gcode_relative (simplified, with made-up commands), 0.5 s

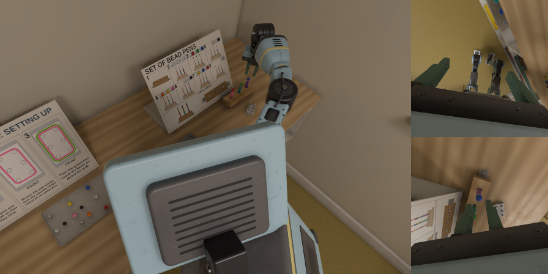R -14 -853 920, 1 0 -100, -97 23 -1, 25. L 339 135 1044, 0 0 -100, 0 -100 0, 110. Base. Camera 217 66 1741, -4 -55 -83, -100 -5 8

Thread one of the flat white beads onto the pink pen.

T1 G91 G1 X55.5 Y56.5 Z22.1
